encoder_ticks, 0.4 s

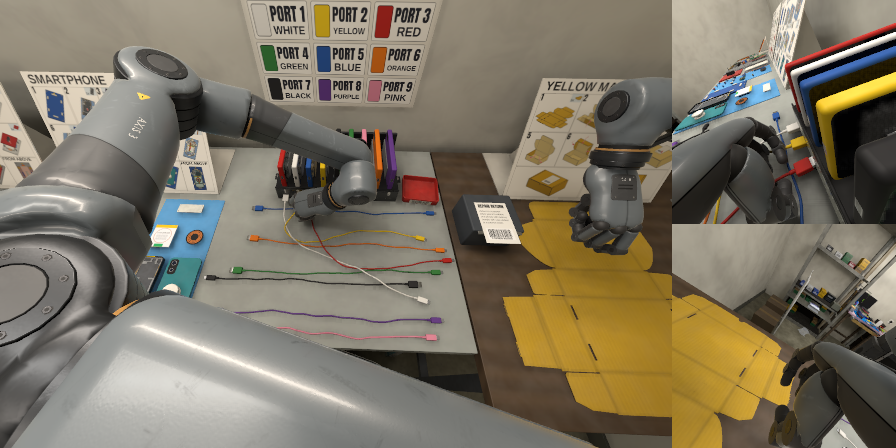R joints 107 68 -128 79 -59 99 5, 485 -346 165, 3 -8 -100, -98 -21 -1, 13, tips 17 26 108, 26 67 109, 6 44 75, -13 40 67. L joints 81 47 -103 94 -108 97 6, 479 216 11, 27 15 -95, 40 -92 -3, 8, tips 17 -29 108, 25 -64 109, 6 -44 75, -13 -40 67. Torso joints 634. Base. Head 18 58. Camera 116 22 574, 51 17 -84, 31 -95 0
3264,2822,589,2951,1381,3177,2100,13,17,26,108,26,67,109,6,44,75,-13,40,67,2969,2587,881,3117,821,3153,2115,8,17,-29,108,25,-64,109,6,-44,75,-13,-40,67,634,0,0,2048,2255,2703

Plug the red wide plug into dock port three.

3264,2821,589,2951,1381,3177,2100,13,17,26,107,26,67,109,6,44,75,-13,40,67,2966,2583,880,3108,818,3149,2112,2,17,-33,108,25,-58,109,6,-43,75,-13,-41,67,634,0,0,2048,2256,2703
